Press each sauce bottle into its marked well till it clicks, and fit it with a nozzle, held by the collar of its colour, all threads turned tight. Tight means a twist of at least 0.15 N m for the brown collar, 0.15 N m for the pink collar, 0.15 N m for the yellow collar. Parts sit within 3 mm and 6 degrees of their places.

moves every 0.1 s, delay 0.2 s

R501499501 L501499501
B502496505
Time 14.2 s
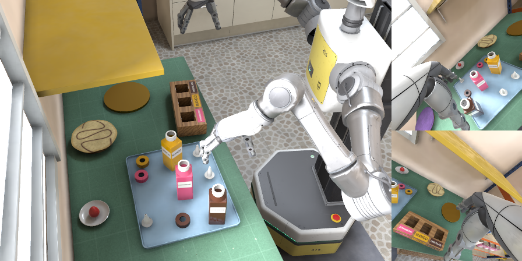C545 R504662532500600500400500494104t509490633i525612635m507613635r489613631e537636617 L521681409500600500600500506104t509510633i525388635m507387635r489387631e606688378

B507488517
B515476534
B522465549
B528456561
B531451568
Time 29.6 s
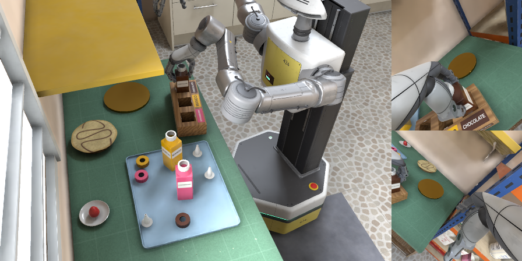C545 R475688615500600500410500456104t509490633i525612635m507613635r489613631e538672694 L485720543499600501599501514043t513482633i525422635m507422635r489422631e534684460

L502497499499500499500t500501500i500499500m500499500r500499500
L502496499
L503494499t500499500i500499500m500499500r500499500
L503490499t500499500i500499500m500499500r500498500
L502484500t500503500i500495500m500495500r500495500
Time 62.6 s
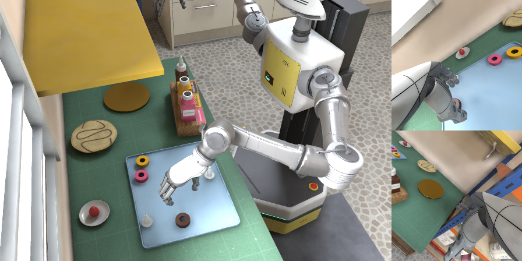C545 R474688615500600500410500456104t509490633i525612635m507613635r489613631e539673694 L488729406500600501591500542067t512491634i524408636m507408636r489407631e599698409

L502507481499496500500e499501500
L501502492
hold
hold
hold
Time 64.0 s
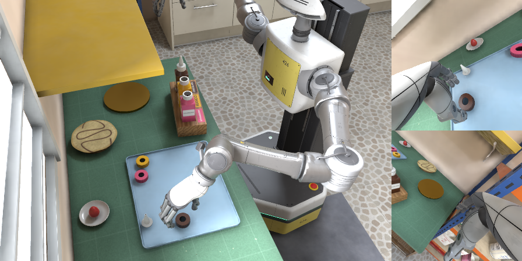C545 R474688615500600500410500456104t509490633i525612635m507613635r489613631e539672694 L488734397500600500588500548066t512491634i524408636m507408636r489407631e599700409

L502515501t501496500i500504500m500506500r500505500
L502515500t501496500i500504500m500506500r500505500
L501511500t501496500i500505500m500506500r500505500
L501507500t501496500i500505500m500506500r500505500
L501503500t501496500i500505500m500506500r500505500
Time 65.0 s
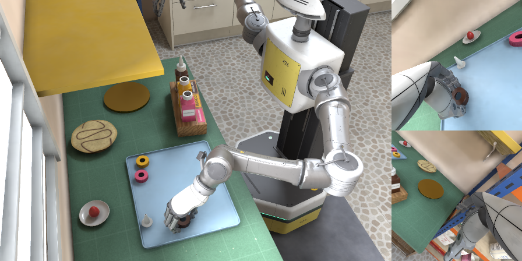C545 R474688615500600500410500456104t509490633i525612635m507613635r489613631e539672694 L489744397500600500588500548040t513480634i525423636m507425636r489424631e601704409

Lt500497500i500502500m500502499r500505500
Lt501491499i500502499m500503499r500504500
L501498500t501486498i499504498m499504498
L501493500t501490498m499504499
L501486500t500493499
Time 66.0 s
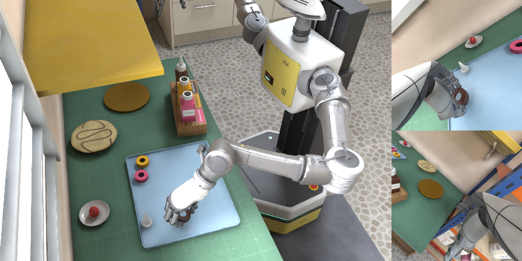C545 R474688615500600500410500456104t509490633i525612635m507613635r489613631e539672694 L489733398499600500588500548038t513481634i525426635m506426635r489432631e599699409

L498470557500496500500t500495499e484486505
L499474559500496500500t500495499e479487507
L499475560500496499500t500495499e474486509
L498477561500496499500t500495499i499502499e470486511
L498477562500496500500t500495499e467485513
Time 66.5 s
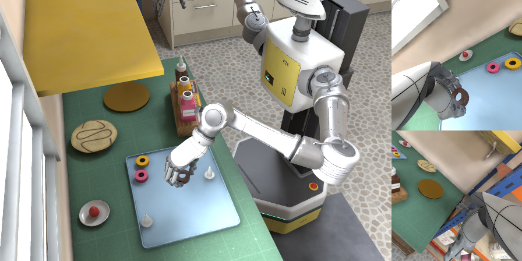C545 R474688615500600500410500456104t509490633i525612635m507613635r489613631e539673694 L489718426499600500584501554039t513481634i525426636m506426636r489432631e591691412

L498479562501496500500t500495500e466485515
L499479562501496500500t499495500
L499480562501496499500t499495500e463477523
L498480562500496499500t499495499e468465527
L498480562500496500500t499495499e473455532
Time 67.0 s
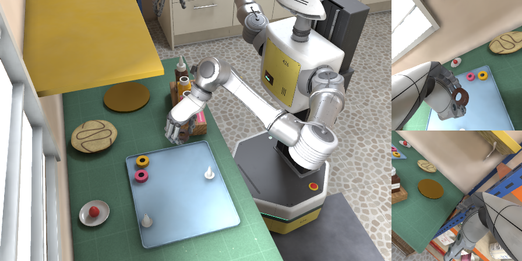C545 R474688615500600500410500456104t509490633i525612635m507613635r489613631e539672694 L488706458499600500580501560039t513481634i525426635m506426636r489432631e574681421

L499480561500496500500t499495499e477451537
L500480561501496500500t499496500e480449542
L499481561501496500500t499496500e480454545
L499482561501496500500t499495500e481457550
L499483561500496500500t499495499e479465552
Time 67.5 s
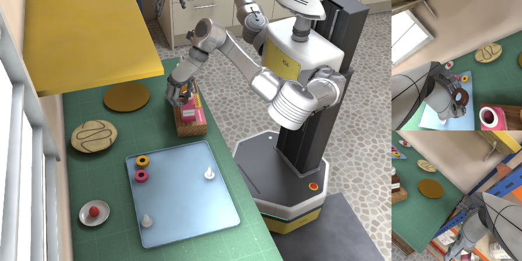C545 R474688615500600500410500456104t509490633i525612635m507613635r489613631e538672694 L487697491500600500575500566039t513481634i525426635m506426636r489432631e562656442

L499484562500496500500t499495499e483466556
L498486562500496500500t499495499e484470558
L499488561501495501500t498495499e484479557
L499492558501496501500t498495499e490480558
L499501546500497500500t498495500i500502500e494485548
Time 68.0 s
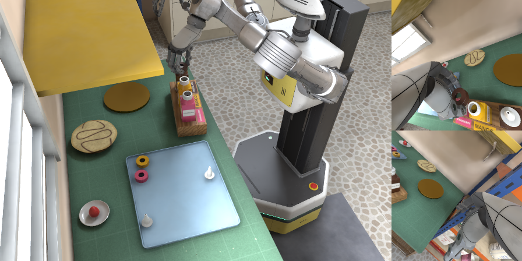C545 R474688615500600500410500456104t509490633i525612635m507613635r489613631e538672694 L486689524501600499569500572039t513481634i525426635m506426636r489432631e554639471

L500506533500498501500t498495500
L501506516t498495500
Lt498495499
Lt498495499
Lt498495499
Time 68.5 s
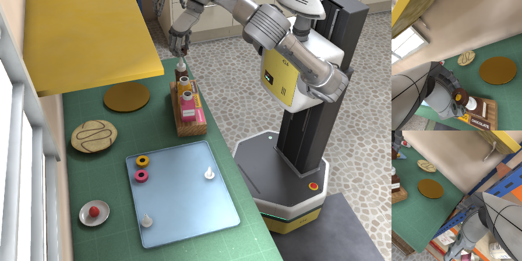C545 R474688615500600500410500456104t509490633i525612635m507613635r489613631e538672693 L486690542500600499566501575039t513481634i525426636m506426636r489432631e552636486

Lt498496499
Lt498496499
Lt498495499
L502500499t498495499
Lt498495499
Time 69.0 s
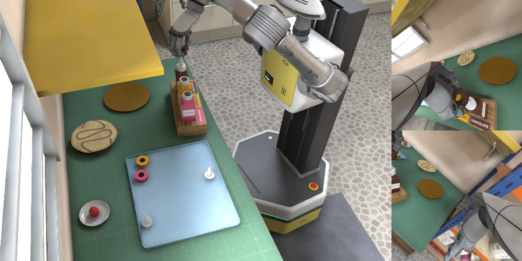C545 R474688615500600500410500456104t509490633i525612635m507613635r489613631e538672694 L486690542500600500566500575039t513481634i525426636m506426636r489432631e552636486

L502499499t498496500
Lt498496500
Lt498495500
L501501499t499495499
L500504498t498495499
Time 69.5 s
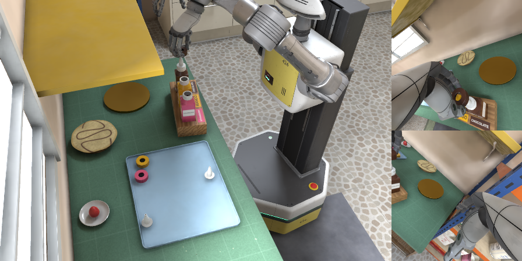C545 R474688615500600500410500456104t509490633i525612635m507613635r489613631e538672694 L486690542500600500566500575039t513481634i525426636m506426636r489432631e552636485

L500509498t498495499
L501515498t498496499
L502518499t498496499
L502519500t498495499
L502517500t498495500
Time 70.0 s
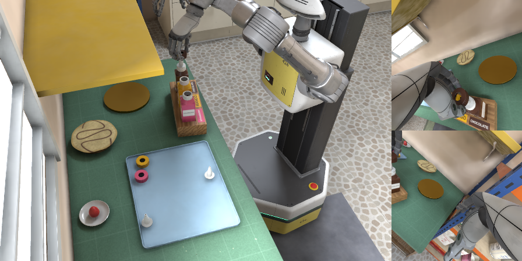C545 R474688615500600500410500456104t509490633i525612635m507613635r489613631e538672694 L485695541500600500566500575039t513481634i525426636m506426636r489432631e550638484

L501514500t498495500
L501510499t498495500
L502507499t498495499
L502504499t498495499
L501503500t498495499
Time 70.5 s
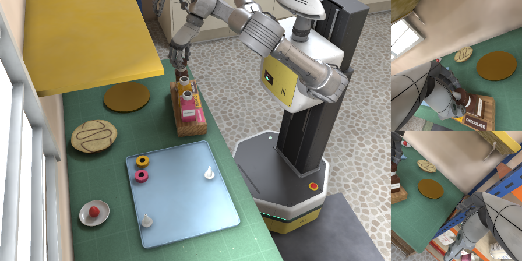C545 R474688615500600500410500456104t509490633i525612635m507613635r489613631e538672694 L485703541500600500566500575039t513481634i525426636m506426636r489432631e548640484

L501502500t498496499
Lt498496499
Lt498496499
Lt498496499
Lt498496500
L502500500500503499500t499496500
L501499500500509499500t499496500
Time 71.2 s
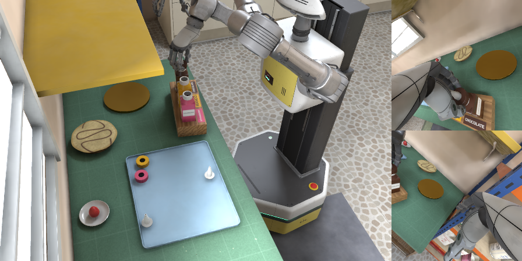C545 R474688615500600500410500456104t509490633i525612635m507613635r489613631e538672694 L485705541500600500566501575039t513481634i525426636m506426636r489432631e548641484

L501499500500522499500t499497499e503505481
L501500501499539499500t499497499
L501500502499551499500t499497499
L501500502498555499500t499497500e504525452
L502499502498556500500t499497500
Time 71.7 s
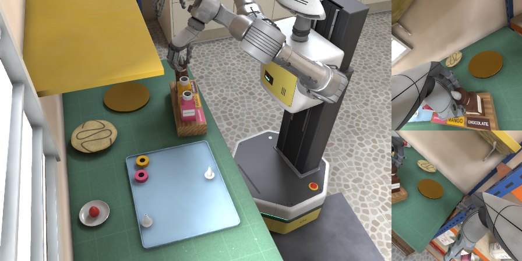C545 R474688615500600500410500456104t509490633i525612635m507613635r489613631e538673694 L485705542501600498591500542039t513481634i525425636m506426636r489432631e549646470

L503499503498556500500t499497500
L503500502498556500500t499497500
L503500501499556501500t499497500e498532474
L504500501499556502500t499496500
L505500500500556502500t499496500
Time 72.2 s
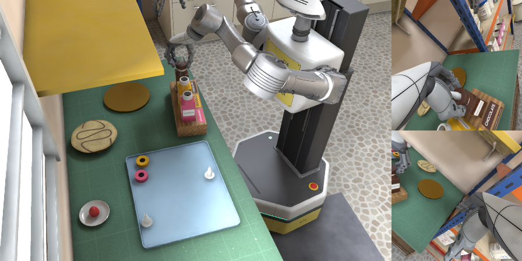C545 R474688615500600500410500456104t509490633i525612635m507613635r489613631e539672694 L486705543496600492583499445039t513481634i525426636m506426636r489432631e550661452

L505500500500556502500t499496500
L504501499500556502500t499496499
L504501498500552502500t499496499
L503501498501544501500t499497499
L503500498501530500500t499497500
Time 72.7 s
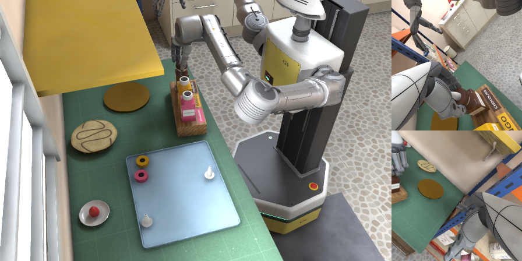C545 R474688615500600500410500456104t509490633i525612635m507613635r489613631e539672694 L487705543486599500498500400039t513481634i525426636m506426636r489432631e540679452

L503500499500514499500t499497500
Lt499496500
Lt499496500
Lt499496499
Lt499498500i500501500m500501500
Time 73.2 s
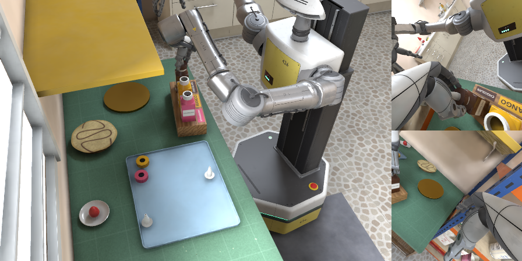C545 R474688615500600500410500456104t509490633i525612635m507613635r489613631e539672694 L487705543486599506463501407039t513481634i525426636m506426636r489432631e536683457

L501500499500499500500t500499500m500501500
L500500497500498500500t500501500i500499500m500499500
L500500496500497500500r500499500e502497498
L500500497500495500500t500501500i500499500m500499500r500498500
L501499499499489499500t500502500i500499500m500499500r500498500
L501499500499480498500t499504500i500496500m500496500r500496500
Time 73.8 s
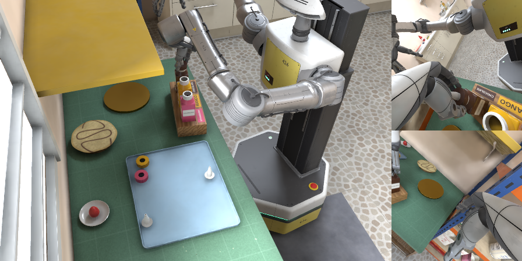C545 R474688615500600500410500456104t509490633i525612635m507613635r489613631e538673694 L487705542487599505466500406041t513482634i525425636m506425636r489431631e537682456

L501498501500465497500i500495500m500495500r500496500
L501498501500452496500t500502500i500497500e523471483
L501498500501446495500t500499500i500499500r500498500
L501498500503444495500t500497500i500498500m500498500r500497500
L500499500504444496500i500497500r500497500
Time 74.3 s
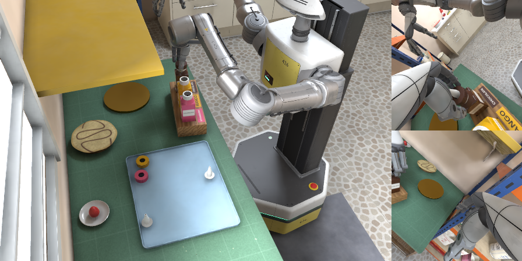C545 R474688615500600500410500456104t509490633i525612635m507613635r489613631e539672694 L486705542492600497524499403050t513486634i525420636m506420636r489426631e546671449

L500499499505445497500t500498500m500498500r500497500
L500498499505445498500t500498500r500494500e510466517
L501498499505444499500r500494500
L502499499505444500500
L502499499505444501500t500499500i500501500e497472537
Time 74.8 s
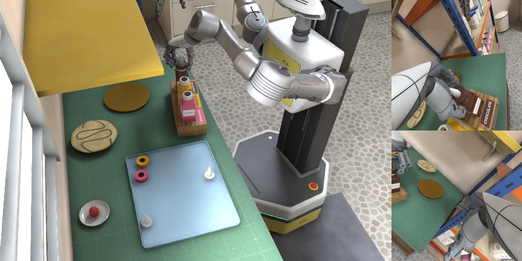C545 R474688615500600500410500456104t509490633i525612635m507613635r489613631e538672694 L486705542502600502595499468049t513482634i525417636m506417636r489420631e553653454

L502499499505444502500
L502499500504446503500
L503499500502454503500e494481545
L503499500501464502500
L502499500500480501500
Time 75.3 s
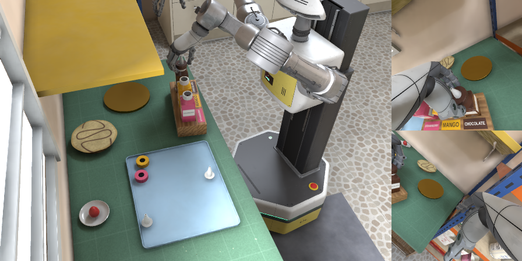C545 R474688615500600500410500456104t509490633i525612635m507613635r489613631e538673694 L486705542493599511579499561048t513481634i525418636m506417636r489417631e551641475

hold
L502499499500499500500
L502499499
hold
Lt500497500i500503500m500503500r500502500
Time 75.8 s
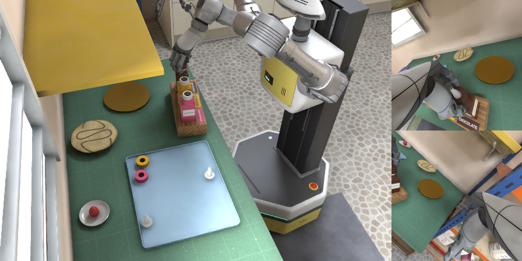C545 R474688615500600500410500456104t509490633i525612635m507613635r489613631e538673694 L486705542489599510561499579047t513481634i525418636m506417636r489417631e551639480

L501499500500501500500t501494500i500506500m500506500r500505500
L501499500500503500500i500506500m500506500r500505500
L502499500500504500500t501495500i500506500m500506500r500505500
L502500499499504500500t500498499i500503499m500502499r500506500
L502500500499506500500t500497499r500506500
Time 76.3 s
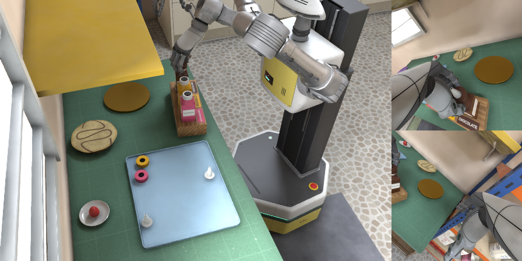C545 R474688615500600500410500456104t509490633i525612635m507613635r489613631e538673694 L486705542489599510564499577039t514478634i525422636m506422636r489422631e551639479

L501499500500510499500
L501499499499520499500
L500499499498531498500
L500499499497543498500e504517462
L500499499496551498500
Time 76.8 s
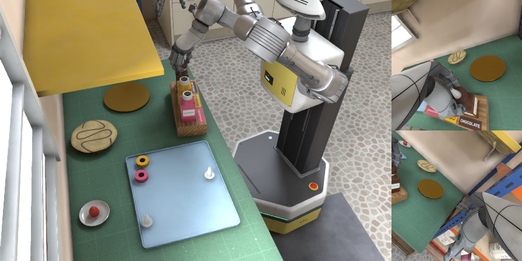C545 R474688615500600500410500456104t509490633i525612635m507613635r489613631e538673694 L486705542493599509580500560039t514478634i525423635m506422636r489428631e551642471

L501499500496556500500
L501499501496557500500
L501499501496556501500e500529472
L502499501496556502500
L503499500497556504500
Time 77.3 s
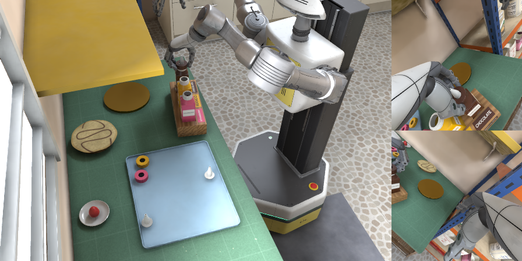C545 R474688615500600500410500456104t509490633i525612635m507613635r489613631e539672694 L486705542502600502596499471039t514478634i525423635m506422636r489428631e552656452

L503499500498556504500
L503500500498556504500
L503500499499557505500
L502500499500557505500
L502500498501555504500e471528527
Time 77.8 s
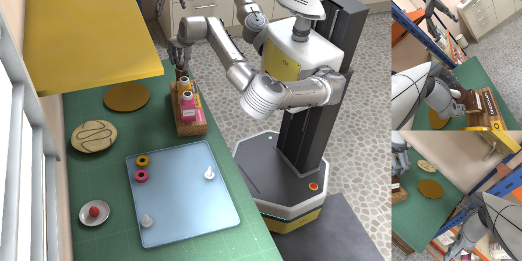C545 R474688615500600500410500456104t509490633i525612635m507613635r489613631e538672694 L487705542493600498526500403039t514478634i525423635m506422636r489428631e544674450

L502500499501547503500
L502499499501536503500
L502500499500521501500
hold
hold
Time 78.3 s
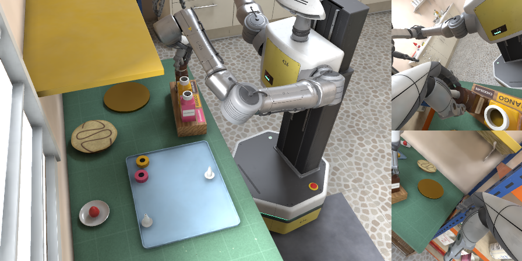C545 R474688615500600500410500456104t509490633i525612635m507613635r489613631e539672694 L486705542487599509447501415039t514478634i525423635m506422636r489428631e534684461

hold
L502499500500499500500t500498500i500502500m500501500
L501499500500497500500t500499500i500501500m500501500
L501499499500492500500t500501500i500499500m500499500
L502499500500485500500r500499500
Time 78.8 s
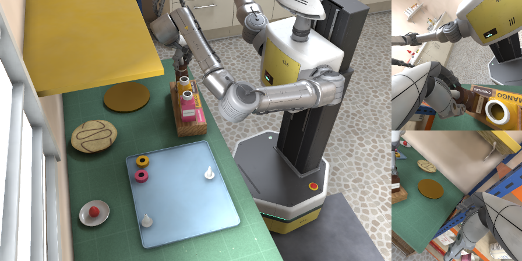C545 R474688615500600500410500456104t509490633i525612635m507613635r489613631e539672694 L486705542488599508446500416040t514479634i525423635m506422636r489428631e533684461

L503499500499469499500t500501500i500498500m500498500r500498500e516488479
L502499501499453498500t500501500
L502498501500445498500t500502500i500496500m500496500r500496500
L502498501501444498500r500496500e530462482
L501498501502444498500t500501500r500495500
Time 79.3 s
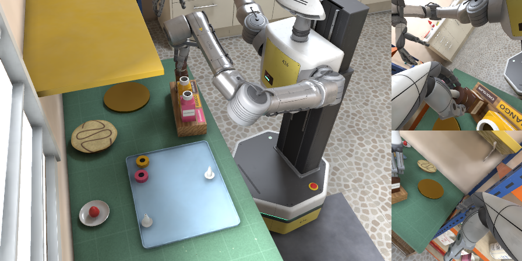C545 R474688615500600500410500456104t509490633i525612635m507613635r489613631e538673694 L486705542489599498506499400044t514480634i525420635m506420636r489426631e543676451

L500498501502444499500r500493500
L500498501502443499500
L500498500502443500500
L500499500502443500500
L500499500502443500500e497467540
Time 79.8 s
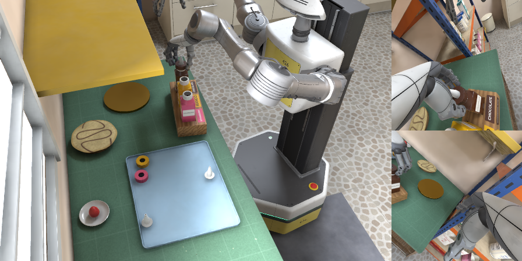C545 R474688615500600500410500456104t509490633i525612635m507613635r489613631e538673694 L486705542498600494588499453047t513481634i525418635m506417636r489417631e552655454

L500498500502443501500
L501498499501443501500
L502499499500444501500e493478557
L501499499500445502500
L501498500500452502500
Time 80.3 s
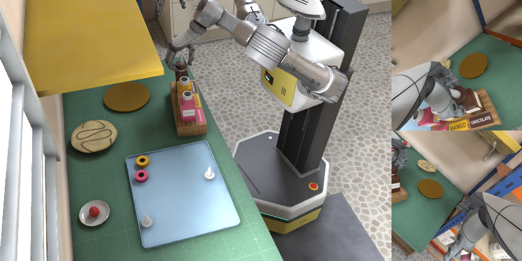C545 R474688615500600500410500456104t509490633i525612635m507613635r489613631e538672694 L486705542503600499586498551047t513481634i525418635m506417636r489417631e550640477

L501498500500462501500
L502499499499478501500
L502499499499491500500
hold
hold
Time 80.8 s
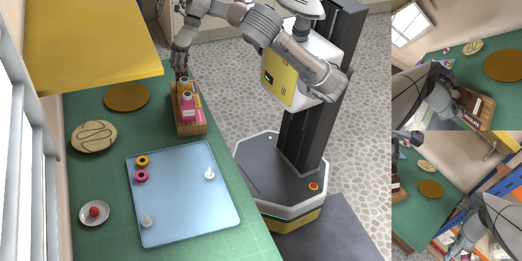C545 R474688615500600500410500456104t509490633i525612635m507613635r489613631e538673693 L486705542501600500546499589047t513481634i525418635m506417636r489417631e548638492

L501499500500502500500t500498500i500502500m500502500r500502500
L501499500500503501500t501494500i500505500m500506500r500505500
L502499500500503501500r500505500
L502499499500504500500t501495500i500505500m500506500r500505500
L502500499500506500500t500499500i499501500m500501499r500506500
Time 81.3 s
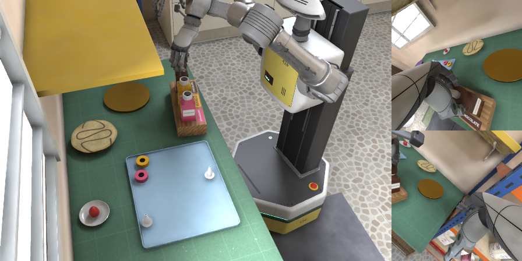C545 R474688615500600500410500456104t509490633i525612635m507613635r489613631e538673694 L486705542500600500548500588040t514478634i525421635m506421636r489421631e549638492

L502500500500510500500t500498500i499501500
L502499500500519500500e503501484
L502499499500529500500
L502499499501541500500
L502499499501549500500t500498499e506517448
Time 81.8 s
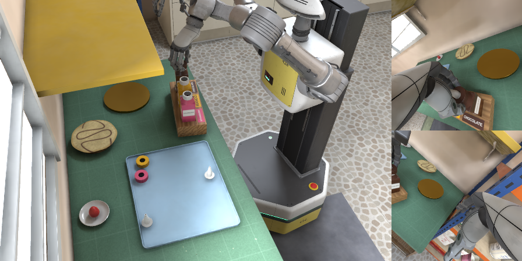C545 R474688615500600500410500456104t509490633i525612635m507613635r489613631e538673694 L486705542501600500571500571040t514478634i525421636m506421635r489427631e550638484

L501500498501554500500
L501499499501555500500
L501499500501554500500e504533453
L501499500501554500500
L502499500502554500500
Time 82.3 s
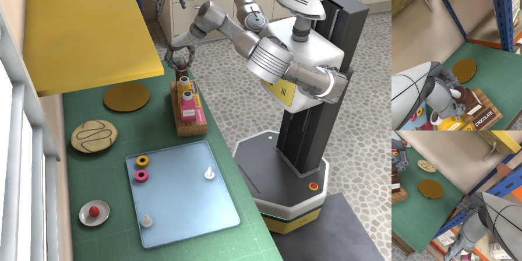C545 R474688615500600500410500456104t509490633i525612635m507613635r489613631e538672694 L486705542501600499599499484040t514478634i524421636m506422635r489427631e552650458

L502499499502554500500
L501500499502554500500
L501500500501555500500
L501499500501555499500
L502499500501553499500e468533525
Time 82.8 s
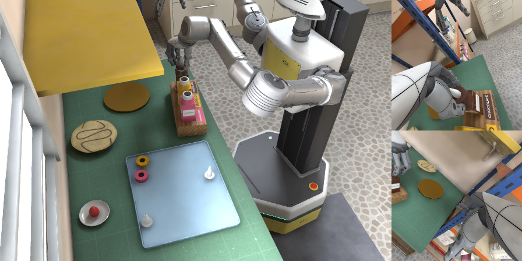C545 R474688615500600500410500456104t509490633i525612635m507613635r489613631e538673694 L486705542500600499542499409040t514477634i524421636m506422635r489427631e546670449

L502500500501547499500
L502500500500537499500
L502500500500522499500
Lt499498500
L502499499t499498500
